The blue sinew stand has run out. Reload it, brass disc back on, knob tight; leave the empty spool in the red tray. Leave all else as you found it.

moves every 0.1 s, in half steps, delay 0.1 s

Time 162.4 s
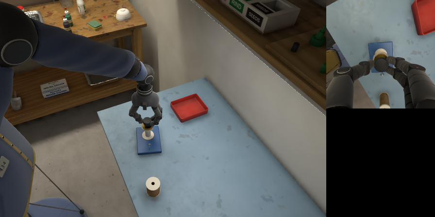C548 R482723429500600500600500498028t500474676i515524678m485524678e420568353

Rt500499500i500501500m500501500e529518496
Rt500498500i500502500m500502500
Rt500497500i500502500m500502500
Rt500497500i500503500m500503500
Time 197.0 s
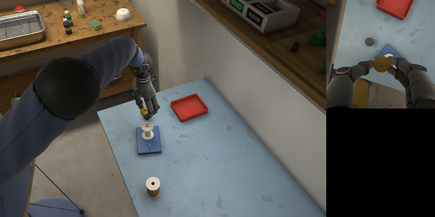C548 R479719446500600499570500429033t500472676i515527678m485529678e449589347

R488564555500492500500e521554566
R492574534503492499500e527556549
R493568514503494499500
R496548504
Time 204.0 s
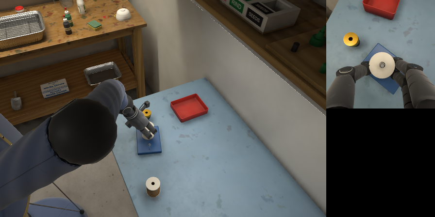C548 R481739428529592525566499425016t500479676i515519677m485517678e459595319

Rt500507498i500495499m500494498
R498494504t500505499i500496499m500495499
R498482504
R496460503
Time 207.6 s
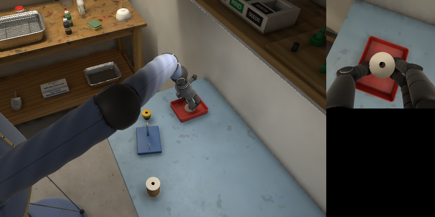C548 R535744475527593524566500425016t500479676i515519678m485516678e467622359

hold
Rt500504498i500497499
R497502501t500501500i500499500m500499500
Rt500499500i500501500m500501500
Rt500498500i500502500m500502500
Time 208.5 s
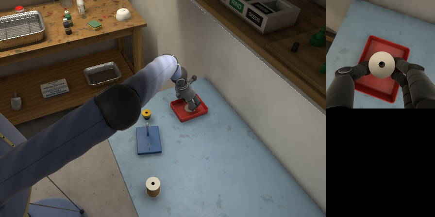C548 R534744475527593524566500425025t500475676i515524678m485521678e467623359

Rt500480500i500521500m500523500
Rt500486500
hold
hold
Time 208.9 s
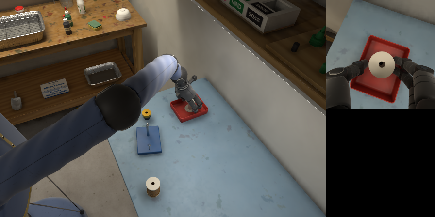C548 R534744475527593524566500425068t500454677i515545678m485544678e467623359

R497496501
R497476501
R497450501
R495420497
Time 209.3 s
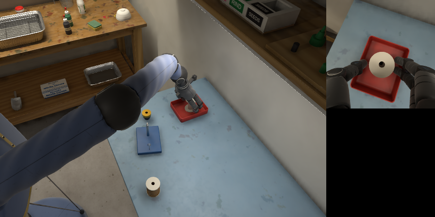C548 R534741475527593525566500425071t500452677i515546678m485546678e466620358

R494402490500502500500
R486400470500504500500
R478410451500506500500
R467438428500506500500
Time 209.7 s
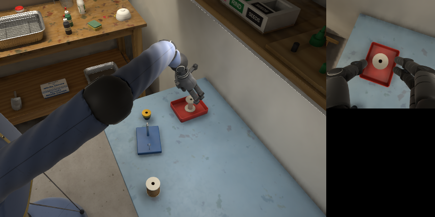C548 R532721471528593524565500424071t500452677i515546678m485546678e461607350

R461468409500506500500
R456488400499508502500
R455496397499510502500
R454502396500510500500
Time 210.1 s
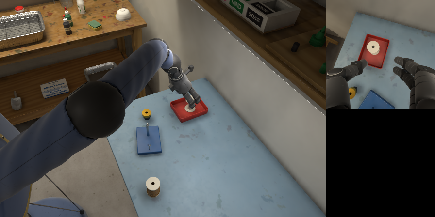C548 R524714452530592523561500421071t500452677i515546678m485546678e461598329

R453502398500510500500e503488414
R453502398499510502500e498490414
R454502401499510502500e497494416
R453504398499510502500e497496413
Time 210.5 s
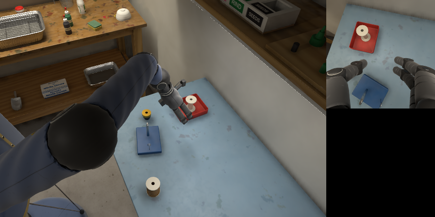C548 R515714429532592522555501416071t500452677i515546678m485546678e458593308

R455500399500510500500e491496415
R453502398500512500500e490500417
R454502396500512500500e487502415
R455500399500510500500e485502414
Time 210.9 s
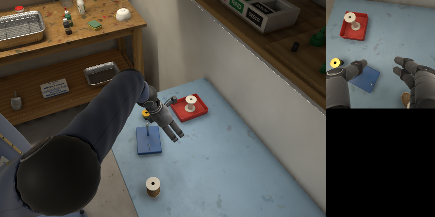C548 R505714407535591521548502412071t500452677i515546678m485546678e454590288

R453502398499510502500e482506415
R454500401499510502500e480508414
R455502399500510500500e477510412
R455504399500508500500e475514411
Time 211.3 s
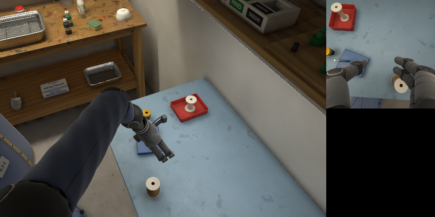C548 R496714385537591519541503409071t500452677i515546678m485546678e447589267

R454512403499508502500e478522415
R460534415497506501500e490532430
R468554430498506499500e516558441
R480558459e540574460
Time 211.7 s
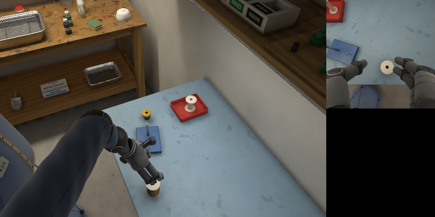C548 R488719365538591518537503407071t500452677i515546678m485546678e443595250

R489552481e542562483
R495532497499502502500e529534501
Re515516505
hold
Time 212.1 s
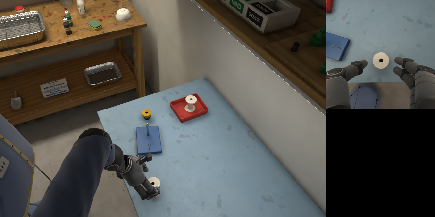C548 R486728361538591517535503406071t500452677i515546678m485546678e447602248

hold
R509514504t500501500
R518532509t500504500i500497500m500497500
R515556510t500501500i500500501m500500501
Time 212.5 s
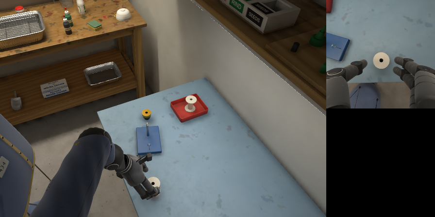C548 R487730361538591517535503406071t500453677i515546678m485546678e450604250

R506566505t500504500i500497500m500497500e550566512
R499558502t500499500i500499500m500499500e548578497
R497540501i500499500m500499500e535564493
R496520500t500499500m500501500e519536498
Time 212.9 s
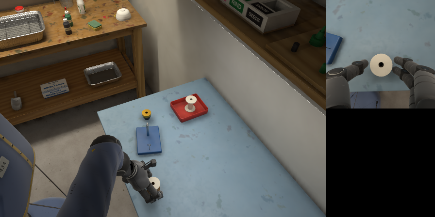C548 R489742362537591517535503406067t500455677i515544678m485544678e458615250

Re509518500
hold
hold
Rt500504500i500496500m500496500
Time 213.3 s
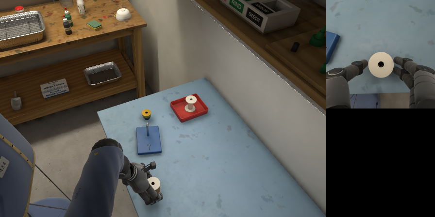C548 R489744362538591517535503406068t500454677i515544678m485545678e458616251

Rt500505500i500495500m500495500
Rt500505500i500495500m500495500
Rt500505500i500495500m500495500
Rt500505500i500495500m500495500
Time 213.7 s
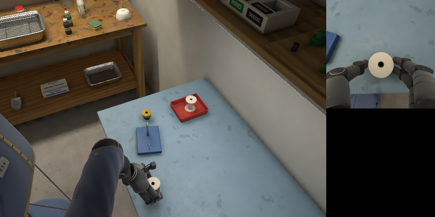C548 R489744362538591517535503406059t500459677i515540678m485540678e458616250

Rt500505500i500495500m500495500
Rt500505500i500495500m500495500
Rt500505500i500495500m500495500
Rt500505500i500495500m500495500
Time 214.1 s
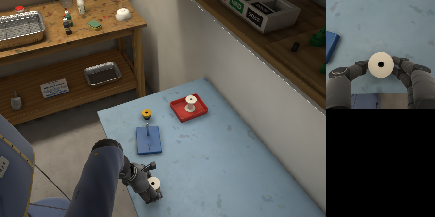C548 R489744362538591517535503406047t500465677i515534678m485534678e458616250

Rt500501500i500495500m500495500
Rt500503499i500498499m500498499
Rt500507498i500495499m500496499
Rt500512497i500493498m500493498
Rt500512497i500492498m500492498
Rt500512497i500491498m500491498
hold
R496496503
R496488503
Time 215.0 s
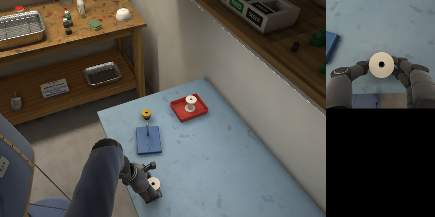C548 R489744362538591517535503406042t500468677i515532678m485532678e458616250

R496474503
R497448505498498499500
R496424513498496499500
R493412532500492500500e479464505
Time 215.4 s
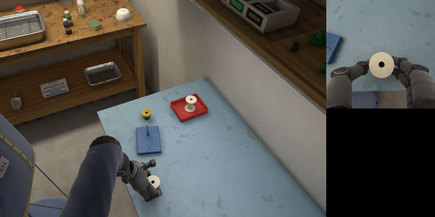C548 R489736362538591517536503407042t500468677i515532678m485532678e454611249

R493410550500488500500e485460521
R493422572500486500500e497464541
R490438587500484500500e510474556
R489454597500482500500e520482568
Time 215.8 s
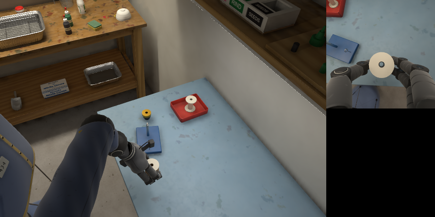C548 R488719375536591521544503410042t500468677i515532678m485532678e451600258

R487466601500482500500e525488575
R486476605500480500500e528494579
R485484606500480500500e529500580
R486490607501482498500e532506583
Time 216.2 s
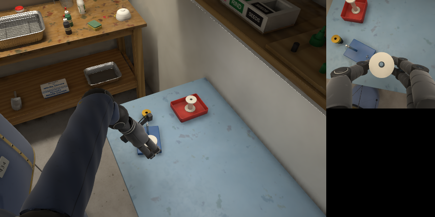C548 R485712396533591525556502417042t500468677i515532678m485532678e455595275

R486494607503484499500e529508584
R486498603503486499500e528510583
R487500597503488499500e525514580
R489504575
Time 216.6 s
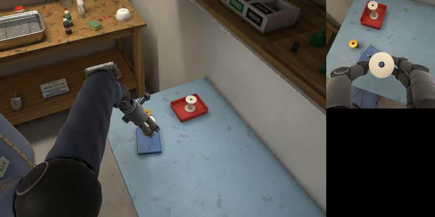C548 R483711418530591528565502424042t500468677i515532678m485532678e458594294

R492506552500496500500
R494504526
hold
R497500501
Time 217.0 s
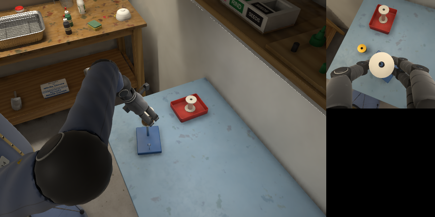C548 R482712428529591529567502426042t500468677i515532678m485532678e459595301

R497500501503500499500
hold
hold
R494512504
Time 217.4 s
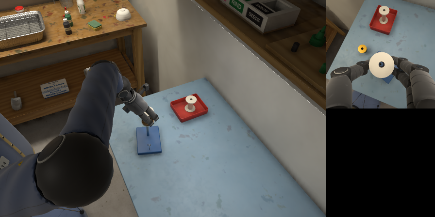C548 R482712428529591530567503426042t500468677i515532678m485532678e460595300

R492526507
R495536506
R496540503
R497548501
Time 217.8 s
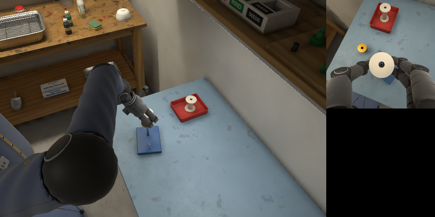C548 R481718429529591530567503426042t500468677i515532678m485532678e463599302

R497558501e528540516
R497570501e530546520
R496576503e535554520
R497560501
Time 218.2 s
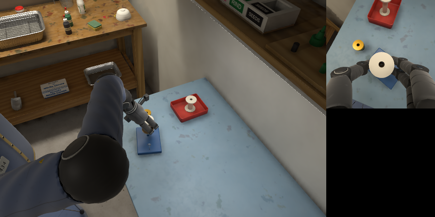C548 R481732429529591530567503426042t500468677i515532678m485532678e468606306

R497540501
R496518500
R496506503
hold
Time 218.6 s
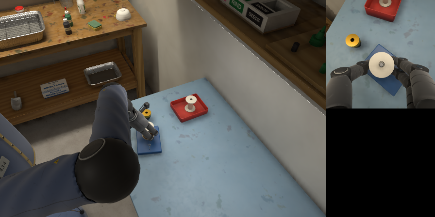C548 R481739428529591530567503426042t500468677i515532678m485532678e470610308

hold
Rt500508498i500493498m500494499
Rt500503500i500498500m500498500
Rt500499500i500501500m500501500
Rt500498500i500502500m500502500
Rt500497500i500503500m500503500
Rt500496500i500504500m500504500
Rt500491500i500509500m500510500
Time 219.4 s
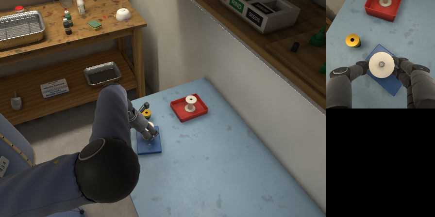C548 R481739429529591530567503426047t500465677i515534678m485535678e470610308

Rm500508500
Rm500505500
Ri500502500
R497496501
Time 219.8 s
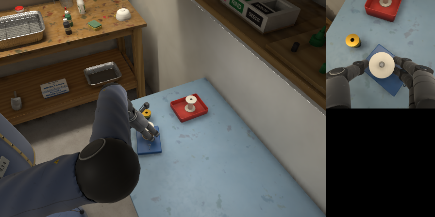C548 R481739429529591530567503426063t500457677i515542678m485542678e470610308

R497478501
R497456501
R496430503497500501500
R496416504496498503500e476462490
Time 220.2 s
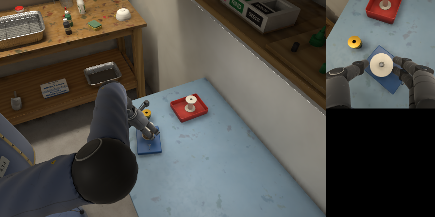C548 R481733429529591530567503426063t500456677i515542678m485542678e467605305

R496422521493498505500
R497442541489496508500
R496470574482494513500
R494488597478492518500
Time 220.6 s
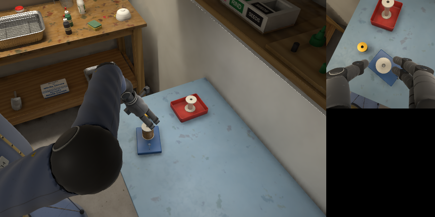C548 R481718434524594525569502427063t500456677i515542678m485542678e462597314

R492508606474492521500
R494526600474492521500e489530660
R496552579477492520500
R495570554483492516500
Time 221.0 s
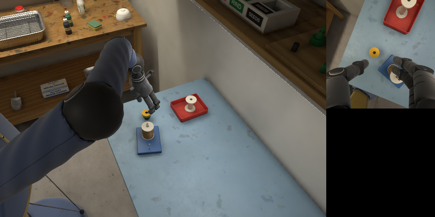C548 R480722455508599508573500432063t500456677i515542678m485542678e459602346

R497568528487494512500
R497552510493498505500
R497528501
R498508499500500500500
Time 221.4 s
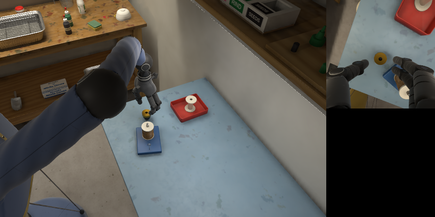C548 R480735460500600499575500434063t500456677i515542678m485542678e460609356

hold
R497500501
R497504501t500504500i500496500m500496500
R496520503t500503500i500497500m500498500
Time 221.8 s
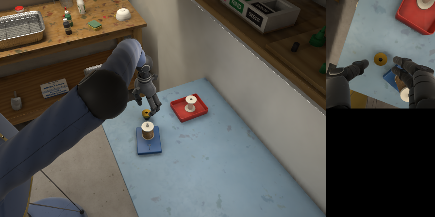C548 R479735460500600499575500434063t500456677i515542678m485542678e460609357

R496536503t500503500i500497500m500497500
R496542503t500504499i500497499m500497499
R497536501t500501500i500499500m500498500
R498520499
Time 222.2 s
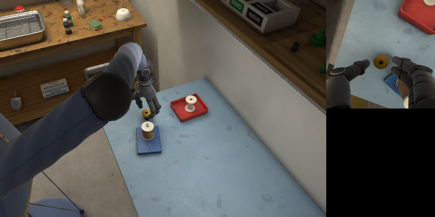C548 R479742461500600499575500434055t500461676i515538678m485539678e462614358

R498506499
hold
hold
Rt500504500i500495500m500496500
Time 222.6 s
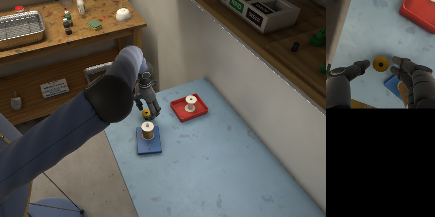C548 R479744460500600500575500434056t500460677i515539678m485538678e463614358

Rt500505500m500495500
Rt500505500i500495500m500495500
Rt500505500i500494500m500495500
Rt500505500i500494500m500495500
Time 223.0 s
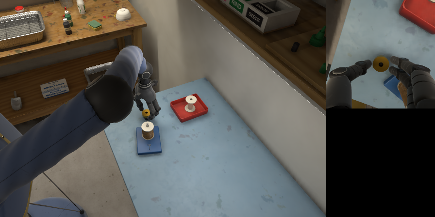C548 R479744460500600500575500434045t500466677i515533678m485533678e463614358

Rt500505500i500494500m500495500
Rt500505500i500494500m500495500
Rt500500499i500495500m500499500
Rt500502500i500499500
Rt500511497i500493498m500492498
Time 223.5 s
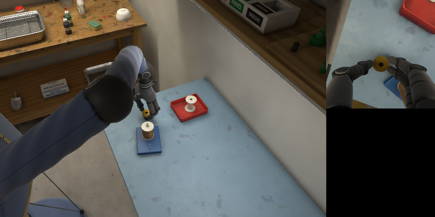C548 R479744460500600500575500434038t500468677i515527679m485529678e463614358

Rt500522493i500486495m500484495
Rt500528489i500480493m500479493
Ri500480493m500479493
Ri500480493m500478493
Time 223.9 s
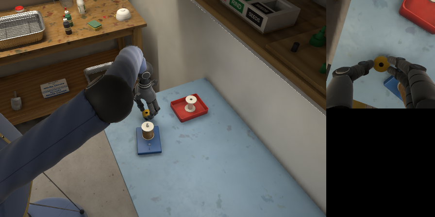C548 R479744460500600500575500434033t500472676i515526678m485529678e463614358

R497498501
R497488501
R497472501
R497442496
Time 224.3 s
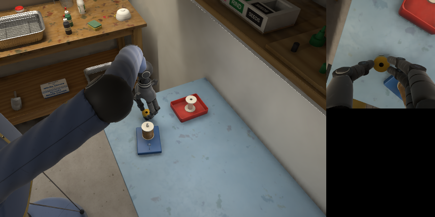C548 R479741461500600500575500434033t500472676i515526678m485529678e462613358

R496416489500504500500
R496402473502506501500
R494406454500508500500
R495428426500510500500
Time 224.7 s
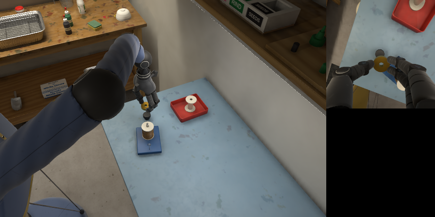C548 R479722455500600500573500431033t500472676i515526678m485529678e458602349

R494454405500510500500
R495480394499510502500e513486406
R494494396499508502500
R493502416497506501500
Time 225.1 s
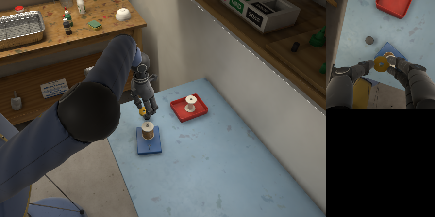C548 R478716434501600501568501426033t500472676i515526678m485529678e459596327

R494506441497504501500
R496504473
R497500492
hold
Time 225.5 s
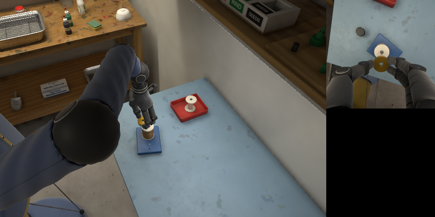C548 R478717426500600501566500425033t500472676i515526678m485529678e460596320

hold
R510502512
R521508521
R519520521
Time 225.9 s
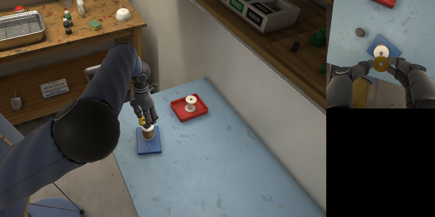C548 R480717427500600500566500425033t500472676i515526678m485529678e461597322

R511530514
R503534508
R500534504
R497532501
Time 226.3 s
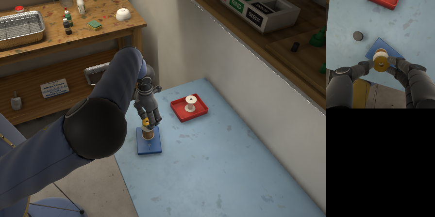C548 R482725429500600500566500425033t500472676i515526678m485529678e463601325

R497530501
R497518501
hold
hold
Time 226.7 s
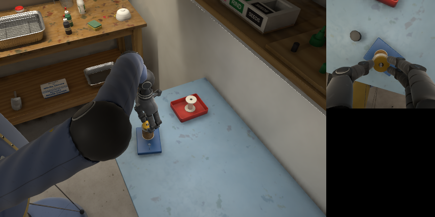C548 R482728429500600500566500425033t500472676i515526677m485528678e465603325

Rt500519494i500485496m500483495
Rt500507498i500495499m500494499
Rt500499500i500501500m500501500
Rt500498500i500502500m500502500
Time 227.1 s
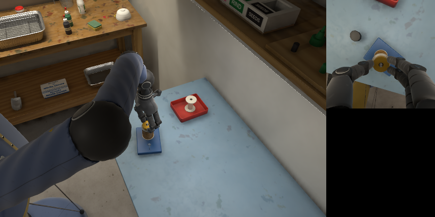C548 R482728429501600500566500425035t500470677i515526678m485529678e465603326

Rt500498500i500504500m500504500
Rt500497500i500505501m500504500
R497502501t500491500i500513501m500508500
Rt500491500i500515501
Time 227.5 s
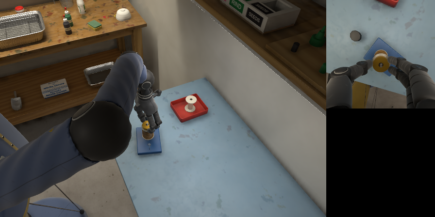C548 R482729429500600500566500425045t500465677i515531678m485534678e465603325

Rt500495500i500510500
Ri500502500
R496496503
R496478503
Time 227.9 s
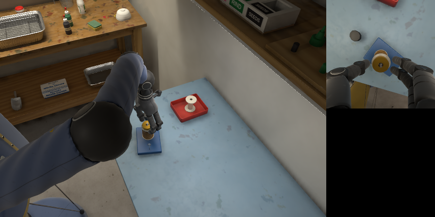C548 R482729429500600500566500425056t500460677i515540678m485538678e465603325

R496460503
R496456518
R495464538500498500500
R492482570500494500500e488502572
